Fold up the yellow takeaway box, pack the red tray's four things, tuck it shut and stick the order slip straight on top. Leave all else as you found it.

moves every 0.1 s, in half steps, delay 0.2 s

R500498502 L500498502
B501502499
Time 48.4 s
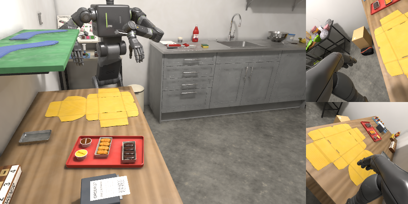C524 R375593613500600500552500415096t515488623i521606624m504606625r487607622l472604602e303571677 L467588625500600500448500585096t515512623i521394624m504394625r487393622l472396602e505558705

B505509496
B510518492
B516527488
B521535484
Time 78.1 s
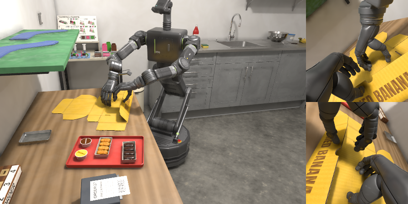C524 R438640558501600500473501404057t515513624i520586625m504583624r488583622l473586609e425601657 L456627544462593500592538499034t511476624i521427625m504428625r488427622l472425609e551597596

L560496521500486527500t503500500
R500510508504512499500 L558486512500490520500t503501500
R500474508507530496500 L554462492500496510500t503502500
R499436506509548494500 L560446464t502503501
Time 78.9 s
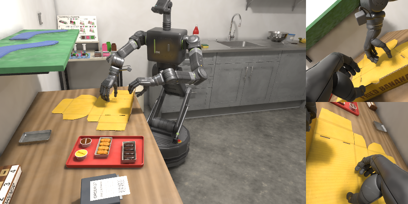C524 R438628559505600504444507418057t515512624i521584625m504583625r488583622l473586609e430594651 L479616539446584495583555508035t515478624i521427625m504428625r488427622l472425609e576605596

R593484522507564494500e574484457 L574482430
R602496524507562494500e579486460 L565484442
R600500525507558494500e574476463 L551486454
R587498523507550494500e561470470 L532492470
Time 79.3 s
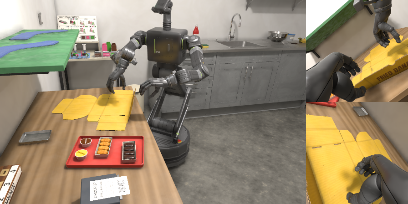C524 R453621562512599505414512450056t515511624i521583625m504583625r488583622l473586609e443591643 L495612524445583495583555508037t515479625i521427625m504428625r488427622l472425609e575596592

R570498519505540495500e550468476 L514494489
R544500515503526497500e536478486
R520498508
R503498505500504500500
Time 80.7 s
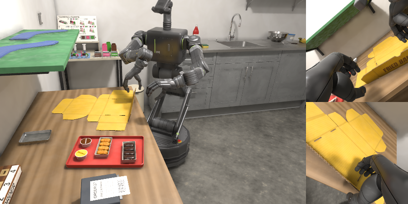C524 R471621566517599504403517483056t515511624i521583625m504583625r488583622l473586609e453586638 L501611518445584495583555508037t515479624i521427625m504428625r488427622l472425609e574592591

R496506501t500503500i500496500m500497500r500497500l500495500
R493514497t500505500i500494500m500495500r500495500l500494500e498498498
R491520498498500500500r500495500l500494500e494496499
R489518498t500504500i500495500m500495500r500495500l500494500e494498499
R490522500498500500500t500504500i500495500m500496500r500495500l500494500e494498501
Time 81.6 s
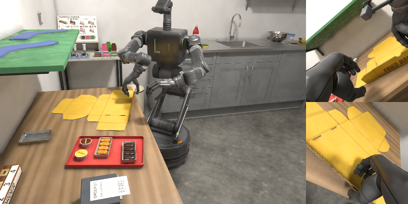C524 R469629565516599503403516483039t515519624i521573625m504573625r488573622l472572609e450585639 L501611518445584495583555508037t515479624i521427625m504428625r488427622l472425609e574592591

R493526504t500504500i500496500m500496500r500495500l500495500e496500501
R495522503t500504500i500496500m500496500r500495500l500495500
R493520504t500499500m500496500r500495500l500495500e500500498
R495516503i500496500m500496500r500495500l500495500e500498498
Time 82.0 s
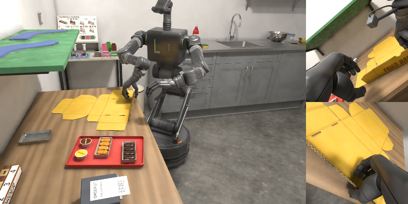C524 R468635565516599503403516483029t515524624i521568625m504568625r488567622l472566609e449586639 L501611518445584495583555508037t515479624i521427625m504428625r488427622l472425609e574592591

R497510503i500496500m500496500r500495500l500496500e500492498
R498508502500500500500m500496500r500495500l500495500e502494498
R497504503i500496500m500496500r500495500l500495500e502494498
R498502502i500496500m500496500r500495500l500495500e502496498
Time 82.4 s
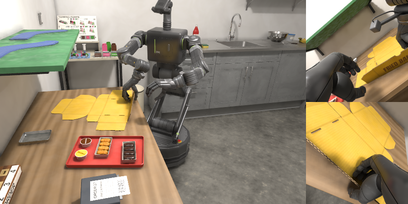C524 R467638565516599503403516483026t515522624i521563625m504563625r488560622l472560609e448585639 L501611518445584495583555508037t515479624i521427625m504428625r488427622l472425609e574592591

Ri500496500m500496500r500494500l501495500e502498500
Ri500496500m500496500r500494500
Ri500496500m500496500
Ri500496500m500496500l500499500
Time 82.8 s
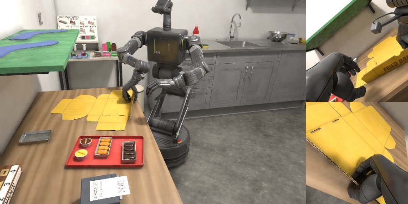C524 R467639565516599503403516483022t515521624i521559625m504558625r488554622l473554609e448584639 L501611518445584495583555508037t515479624i521427625m504428625r488427622l472425609e574593591

Ri500496500m500496500
Ri500499500m500495500
Rt500504500m500498500r500499500
Rt501515498i499495498m500499499l500499500
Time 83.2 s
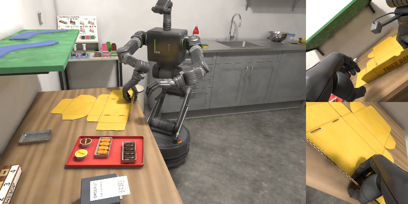C524 R467639565516599503403516483018t515521624i521555626m504553625r488551622l472553609e448584639 L501611518445584495583555508037t515479624i521427625m504428625r488427622l472425609e574593591

R499494513500494500500t502525494i499489496m500497498 L497496513500496500500t500505500i500495500m500494500r500495500l500495500
R498490529500486500500t502528491i499484493m501494496 L489494531500492500500t500511500i500489500m500489500r500489500l501492500
R496488546500478500500t501517493i499484492 L482492549498488500500t500512500i500488500m500488500r500488500l501491500e556546522
R496488554500472500500t500517494i498481492m501493498r500496500l500497500 L478490558498486500500e559540524
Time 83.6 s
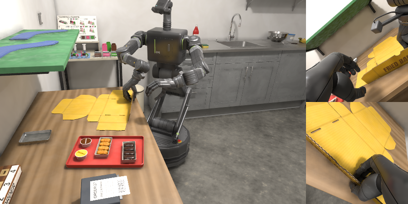C524 R467638567515599503404516479000t517537622i521553625m504551624r488550622l472552609e445585640 L500611520446584494583555510046t515483625i521422625m504422626r488422622l473420610e578596592

R494490557500468498500 L479490560498486502500l500497500
R495496559500466498500m500494498 L476490565500484502500l499497500
R493498559502464498500t500521492i497481492m500494498 L476492567500484502500
R490498558502464500500 L474490567498484502500
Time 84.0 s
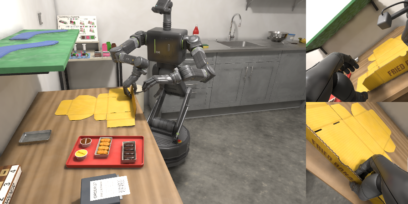C524 R466637578514599506410516459000t517536623i522550625m505548624r488547622l472549609e432586647 L496610531446583487581555518062t515492624i521415625m504415625r488414622l473414609e589603597

R486498556502462500500 L474490567498484502500
R484498555500460500500e443494546 L474490567500482502500
R481498551500458498500e443490548 L474490567500482502500
R478498548500456498500 L474490567500484502500
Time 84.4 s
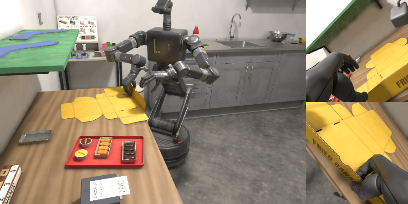C524 R464637589512599510423516438000t517536623i521550625m505547624r488547622l472549609e420587655 L491608544447583481578556527062t515492624i521415625m504415625r488414622l472412609e597606600

R477500542502456500500 L474492567500484500500
R473498535502456500500 L474490565498482500500
R469498527500456500500 L474490565498482500500
R466498520500454498500i498481490 L474490565498482502500
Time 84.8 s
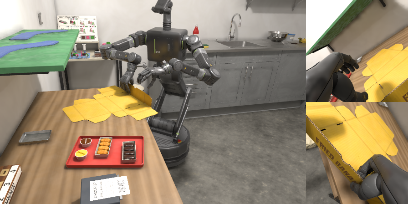C524 R459637597509599514445516418000t517536623i521550626m505547624r488547622l472549609e410585665 L486607557449582474574557536062t515492624i521415625m504415625r488414622l472412609e597610603

R466498512500454498500 L476490565500482502500
R462496504500454500500 L476492565500482502500
R460498495500454500500 L476490565498484500500
R458498487500454500500e481484527 L476490565498484500500
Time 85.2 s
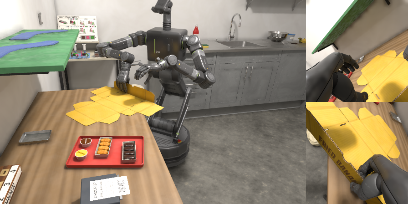C524 R452637600504599515473516405000t517535623i521550625m505546624r488547622l472549609e403583675 L481605569452581468568558544062t515492624i521415625m504415625r488414622l472412609e589619607

R457498481500454500500 L476490565498482500500
R457498475500454500500 L476492565500482500500
R466496477500464500500 L481492553500486500500
L492494528
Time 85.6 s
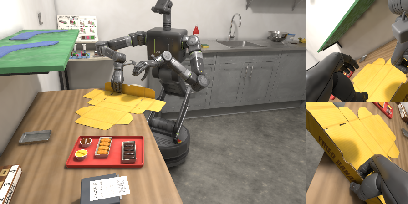C524 R443637596500599516503516401000t517535623i521550625m505546624r488547622l472549609e400581679 L476604582455581462562559552062t515492624i521415625m504415625r488414622l472412609e577626612

R498498498500494500500
R504498501t498522491i498481491
hold
hold
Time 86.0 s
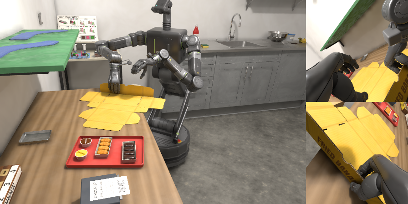C524 R441637594498599516511516402000t517535623i521550625m505546624r488547622l472549609e400581679 L475603585457581460561559553062t515492624i521415625m504415625r488414622l472412609e574627613

hold
hold
Rt499521492i499480490m500495497 L502500500
hold
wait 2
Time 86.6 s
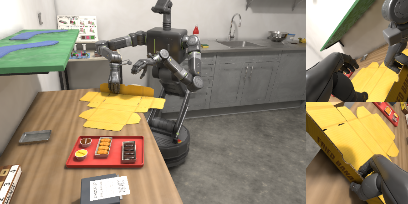C524 R441637594498599516511516402000t516535623i520550625m505546624r488547622l472549609e400581679 L475604585457581460561559553062t515492624i521415625m504415625r488414622l472412609e574627613

R489498480500474500500 L494494526498494502500
R478498458500450500500 L483492551498486502500
R468498448500450500500 L474490567498482502500e431512520
R467498452500462500500 L474492565500482500500e435496504
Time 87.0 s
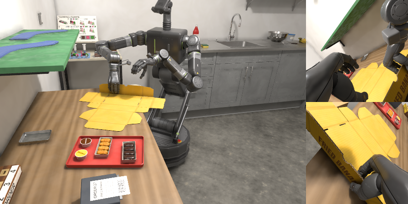C524 R439637591496599516526516405000t516535623i521550625m505546624r488547622l472549609e401581677 L474603589458580458558560555062t515492624i521415625m504415625r488414622l472412609e570629615

R468498456500472500500 L478498558500480500500e440494505
R470498458500474500500 L481504553498478500500
R472498457500474502500 L483510551498476502500
R474500459500472502500 L484514549498476502500
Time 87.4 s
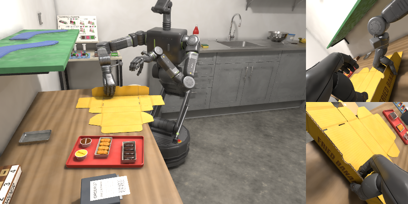C524 R432637581493599515547516413000t516535623i521550625m505546624r488547622l472549609e406582670 L469603601463580452550560563062t515492624i521415625m504415625r488414622l472412609e557629618

R479502460498472500500 L489520533500476502500
R482504465498474500500 L494526518498478500500
R491506479 L499528506498480500500
R498506492500492502500 L501528504498482500500
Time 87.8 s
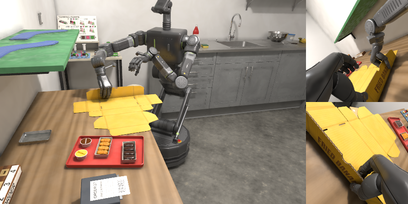C524 R427638573491599513562516423000t516535623i521550625m505546624r488547622l472549609e413582661 L467607607471579446538561569062t515492624i521415625m504415625r488414622l472412609e548631625

Rt498522491i498481491 L502518502500488500500
L500506502
hold
hold
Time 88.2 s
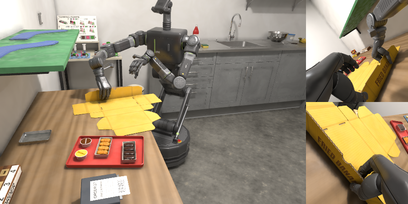C524 R426638572490599512564516425000t516535623i521550625m505546623r488547622l472549609e415582659 L467611608475579443532562572062t515492624i521415625m504415625r488414622l472412609e547633628

Rt497522491i497482491
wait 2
R500498502
R500494502
R500492500
hold
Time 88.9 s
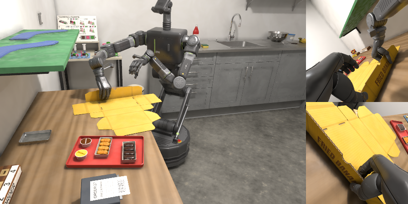C524 R426638572490599512564516425000t517535623i522550625m505546623r488547622l472549609e415582659 L467611608475579443532562572062t515492624i521415625m504415625r488414622l472412609e547633628

R504496499
R504502501
R502504502
R502506502
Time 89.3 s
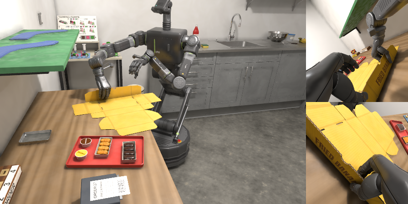C524 R426638571490599512564516425000t516535623i522549625m505546624r488547622l472549609e415582658 L467611608475579443532562572062t515492624i521415625m504415625r488414622l472412609e547633628

hold
hold
hold
R502500502 Le498498492
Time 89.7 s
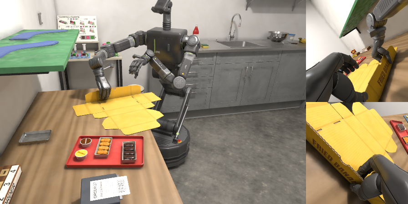C524 R426638571490599512564516425000t516535623i522549625m505546624r488547622l472549609e416583658 L467611608475579443532562572062t515492624i521415625m504415625r488414622l472412609e547633628

Re492502500 L502496500e492504490
Re486508501 Le483514489
R502498502500500500500e482516500 L502494502e475524491
Re480524500 Le469528491
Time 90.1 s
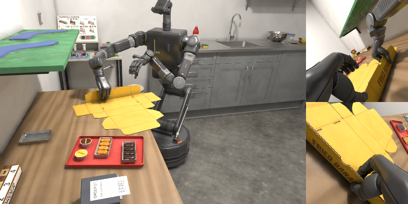C524 R426638571490599512564516425000t516535623i522549625m505546624r488547622l472549609e414583658 L467611608475579443532562572062t515492624i521415625m504415625r488414622l472412609e546634627

R500500502e480524500 L502496502e467528489
Re481524498 L502498502e469526489
R500502502e485520497 L502498500e475520489
R502504502e491516498 L502500500e482514494
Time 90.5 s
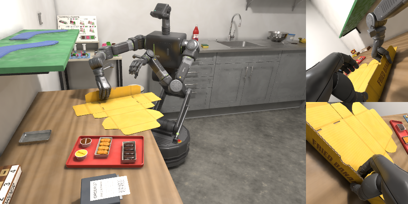C524 R426638571490599512564516425000t516535623i522549625m505546624r488547622l472549609e410587659 L467611608475579443532562572062t515492624i521415625m504415625r488414622l472412609e540639625

L502498500
R502502502
hold
hold
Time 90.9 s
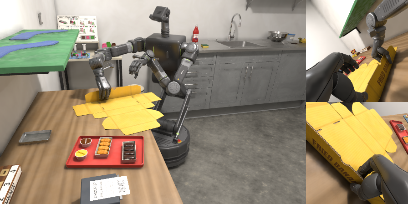C524 R426638571490599512564516425000t516535623i522549625m505546624r488547622l472549609e409589659 L467611608475579443532562572062t515492624i521415625m504415625r488414622l472412609e537641624

R500504502t498519493i498487494
R500510502t497516494i498489495m499497498
R502516502t497514495i497491496
R503520503t496513496i496493497m499499499
R500522502t497512496i498491496m500501500
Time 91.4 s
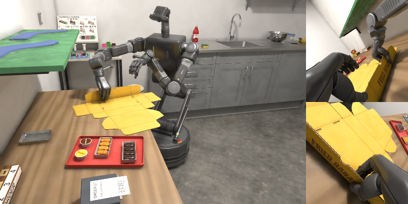C524 R426639571490599512564515425000t516534623i522548625m504545623r488547622l472549609e409589659 L467611608475579443532562572062t515492624i521415625m504415625r488414622l472412609e537641624

R500524502t498512497i499490496m500502502
R498524502i499492497
R499522504t498512497i499494497m500499500
R499522504i499495498
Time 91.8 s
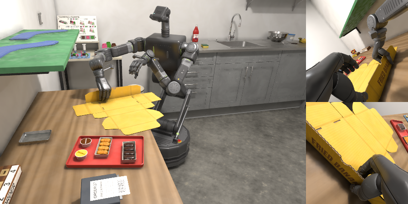C524 R426640571490599511564515425000t515532624i522546624m504547624r488547622l472549609e409590658 L467611608475579443532562572062t515492624i521415625m504415625r488414622l472412609e537641624

R497522505t502516495
R497522505t502516495i499496498
hold
hold
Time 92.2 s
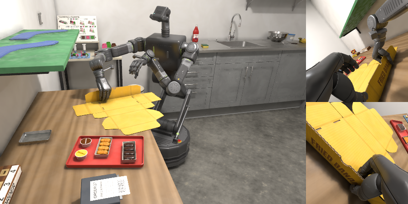C524 R426640571490599511564515425000t515531624i521546624m504546623r488547622l472549609e410590658 L467611608475579443532562572062t515492624i521415625m504415625r488414622l472412609e538641624

L502504498
R497524505 L503534487500504502500e536502476
R497528505 L506566474500506502500e569512468
L515576456500506500500e586518472
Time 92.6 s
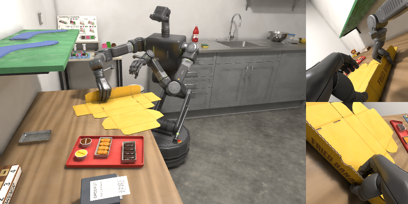C524 R426640571490599511564515425000t515532624i521546624m504546623r488547622l472549609e410591658 L467613607475579444532562572062t515492624i521415625m504415625r488414622l472412609e540641623

R497530505 L520564450502506500500e580518484
L520536454
L519514465
L515500466502508500500
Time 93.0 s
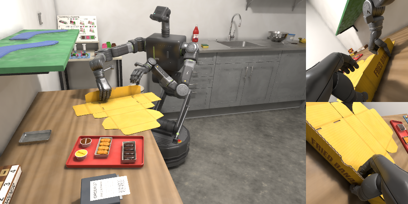C524 R427640571490599511564515425000t515531624i521545623m504546623r488547622l472549609e409591658 L470626599473579445535562571062t515492624i521415625m504415625r488414622l472412609e555644618

R495530505 L516498460503516497500
L512498452503522497500e554490477
L505498452503524497500
R495532505 L493498450504524499500
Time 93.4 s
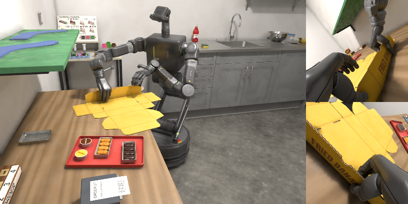C524 R427640571490599511564515425000t515531624i521545623m504546623r488547622l472549609e410591658 L473626592469580449542560568063t516493625i521415625m504415625r488414622l472412609e564643614

L485498452503522497500
L477500454503522497500t498498500
L470500460503522497500
L462498466503524497500t498497500
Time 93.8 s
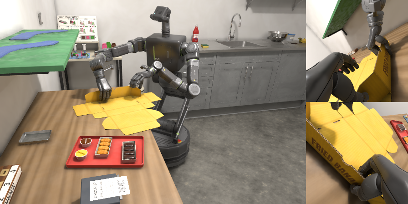C524 R427640571490599511564515425000t515531624i521545623m504546623r488547622l472549609e410591658 L470626583463582457553557562064t516493624i521415625m504415625r488414622l472412609e570639609

L455498473503524497500
L450500480503522497500
L448502489503522497500
L446502498503522497500t500497500
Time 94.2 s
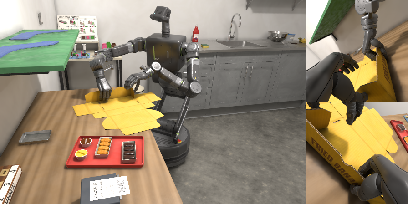C524 R427641571490599511564515425000t515530624i521544623m504546623r488547622l472549609e410591658 L462626578459584465564554555063t514493624i521415625m504415625r488414622l472412609e569634604

L446500506503524497500
L449502518503524495500t501497500e474474483
L454502523503522495500e476476485
L471502517502514498500
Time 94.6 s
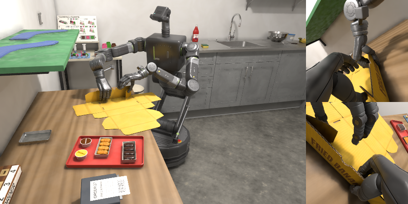C524 R427641571490599511564515425000t515530624i521544623m504546623r488547622l472549609e410591658 L452626579456586474573551545062t514492624i521415625m504415625r488414622l472412609e563629600

Lt502498500
L498500500t502499500
hold
Lt502500500
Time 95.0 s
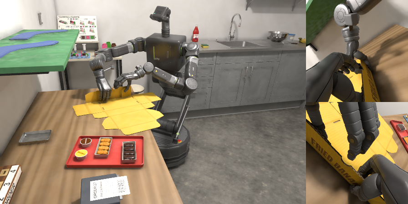C524 R427641571490599511564515425000t515530624i521544623m504546623r488547622l472549609e410591658 L448627581456587477577550540061t514490624i521415625m504415625r488414622l472412609e561627599

hold
Lt502500500
L498502498t502500500
hold
L498502498t502501500
L498502498
Lt501501500
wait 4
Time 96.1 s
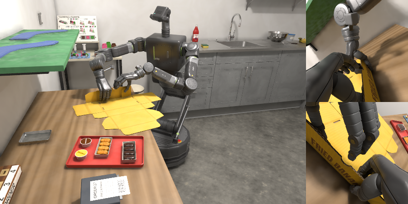C524 R427640571490599511564515425000t515530624i521544623m504546623r488547622l472549609e410591658 L448627581456587477577550540063t515493625i521415625m504415625r488414622l472412609e561627599

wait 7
Lt501501501
hold
hold
Lt501500500
hold
L516500490500492502500t500498500i500505500m500505500r500505500l500504500
L545498473497478505500t500492500
L569498470495468505500t500497500i500505500m500505500r500505500l500504500
L574496483495466505500t500498499i500504500m500504499r500504500l500504500
L580494500495478505500t500497499
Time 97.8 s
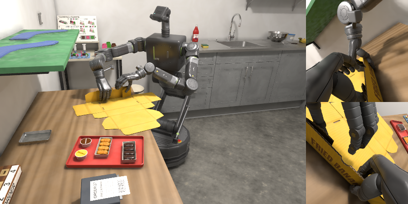C524 R427640571490599511564515425000t515530624i521544623m504546623r488547622l472549609e410591658 L454627578456585472572552547055t515488625i521419625m504419626r488418622l472416610e566630601

L587488513495498507500m500502500e590506508
L597492503495516507500t500497500i500502500e629484500
L604500479495524507500t501490499i500506499m500503500e652462503
L607512455495526507500t500498500i500501500m500501500e660444509
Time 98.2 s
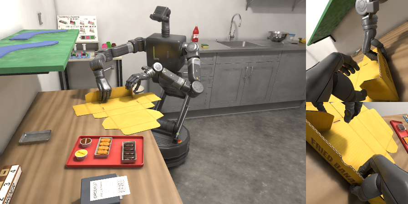C524 R427640571490599511564515425000t515530624i521544623m504546623r488547622l472549609e410591658 L470625578455582465564557551049t515485624i521422625m504422625r488421622l472420610e583632604

L607514447495526507500t500501500i500498500m500499500
L599528447495524507500
R494532508 L587544450497520507500m500499500
L562570457499514504500
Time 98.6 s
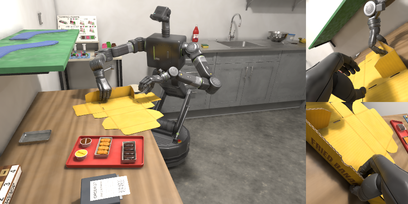C524 R427641570490599511564515425000t515530624i521544623m504546623r488547622l472549609e410591658 L491627570446579471569562538045t515483624i521423625m504423625r488421622l472420610e612619606

L531590466
L493584471
L458550467
L448516469
